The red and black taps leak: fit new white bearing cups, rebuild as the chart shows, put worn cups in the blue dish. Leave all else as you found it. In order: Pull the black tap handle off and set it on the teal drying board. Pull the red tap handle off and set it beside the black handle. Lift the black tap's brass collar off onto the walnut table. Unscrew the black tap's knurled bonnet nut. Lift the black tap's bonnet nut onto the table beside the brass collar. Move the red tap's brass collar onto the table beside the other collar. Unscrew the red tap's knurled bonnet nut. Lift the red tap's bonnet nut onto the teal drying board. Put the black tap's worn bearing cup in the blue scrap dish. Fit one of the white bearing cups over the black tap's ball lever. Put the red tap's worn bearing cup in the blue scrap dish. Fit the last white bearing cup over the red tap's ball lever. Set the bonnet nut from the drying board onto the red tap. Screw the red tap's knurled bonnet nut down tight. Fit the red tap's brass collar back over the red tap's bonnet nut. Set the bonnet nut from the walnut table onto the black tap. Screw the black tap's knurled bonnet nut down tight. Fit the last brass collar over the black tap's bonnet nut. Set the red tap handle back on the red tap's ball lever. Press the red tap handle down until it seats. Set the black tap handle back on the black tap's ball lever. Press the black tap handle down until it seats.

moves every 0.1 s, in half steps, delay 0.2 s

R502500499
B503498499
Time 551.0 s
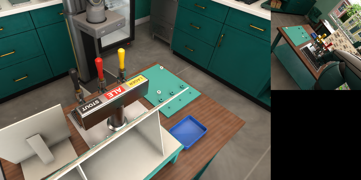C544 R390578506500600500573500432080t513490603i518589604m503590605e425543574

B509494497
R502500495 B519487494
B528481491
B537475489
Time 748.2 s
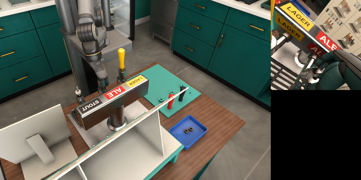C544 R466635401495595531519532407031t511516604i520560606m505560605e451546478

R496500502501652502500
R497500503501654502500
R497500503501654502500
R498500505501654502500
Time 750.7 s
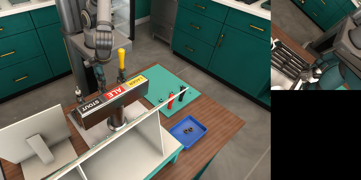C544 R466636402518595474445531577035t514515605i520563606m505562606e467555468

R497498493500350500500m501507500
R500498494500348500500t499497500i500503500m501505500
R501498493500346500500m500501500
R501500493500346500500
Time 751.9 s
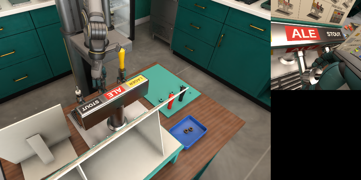C544 R466636401501595532499532405045t513510605i521568606m505568606e453546479

R505498502499346498500
R505500502499346498500
R504500505499344498500
R504500505499344498500
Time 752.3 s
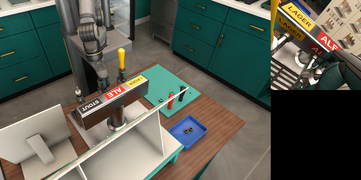C544 R466635401476595522569532436045t513510605i521568606m505568606e449547475

R502500506501346497500
R500500506501346497500
R499500507502346499500
R496500506500346500500
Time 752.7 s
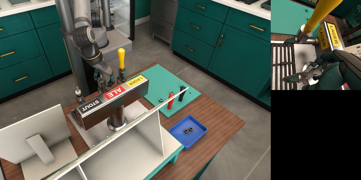C544 R467636401469595497594532509045t513510605i521568606m505568606e447550468

R495498504500346500500
R493498505500346500500
R493500503500354500500
R496500502502394499500
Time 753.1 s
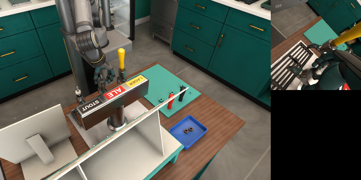C544 R466636402479595477564532570045t513510605i521568606m505568606e447554462

R498500501503440501500
hold
R500500500500492500500
hold
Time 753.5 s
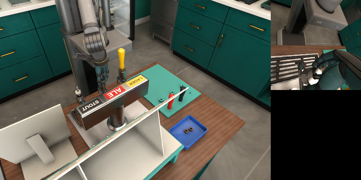C544 R466636402494595470517531594045t513510605i521568606m505568606e447555461

hold
hold
R499498498500502500500t500503500i499497500m501497500
R499498498500504500500t500505500i499495500m501494500
R501498497500508500500t500505500i500494500
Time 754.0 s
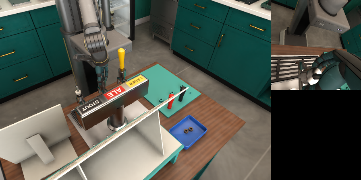C544 R466636402495595469515531594043t513511605i520567606m505567606e447555461

R502500499500512500500t500505500i500494500m500494500
R502500499500528500500t500505500i500494500m500494500
R502500499500548500500t500499500i500499500m500496500
R504500498500582500500t500506499i500496499m500497499
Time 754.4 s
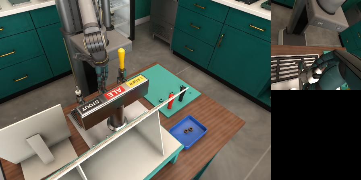C544 R466635402493595470521531593034t513515605i520562606m506562606e447555461

R505500496500614500500t501513497i499494498m499495497
R506500493500636500500t502518496i499492498m499493497
R506500493500648500500
R505498491500652500500t503517497i499491499m500491498
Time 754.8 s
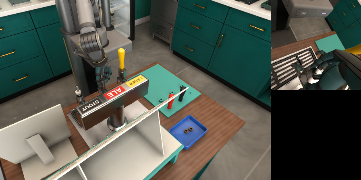C544 R466636402478595477565531569032t512516604i520560605m505561605e447554463

R503498492500654500500
R501498493500654500500
R499500492500652500500
R497500493500652500500
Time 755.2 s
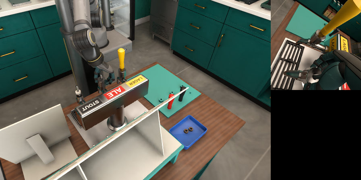C544 R466636401469595504594532489031t512516605i521560606m505560605e447550468

R498500494500652500500
R496500495498652501500
R495500498498654501500
R495500498498652501500t505518496i498492498
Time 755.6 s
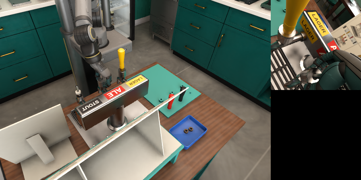C544 R466636401482595526555532423031t511516605i521560606m505560605e449547475

R496500500500652500500
R496500502500652500500
R496500502501654502500
R497500503501654502500
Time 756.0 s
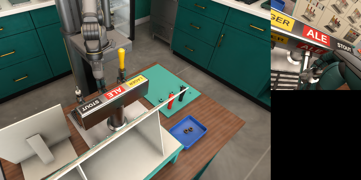C544 R466636401505595531490532406031t511516604i520560606m505561606e453546479

R497500503501654502500
R498500505501654502500
R500500506501652502500
R500500506501652502500
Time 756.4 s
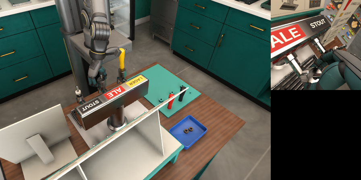C544 R465636401529595515418532453031t512516604i520560606m505561606e458547478

R503500507503652501500
R505500507503654501500
R507500506503654501500e526530457
R506500504502654499500e520530459
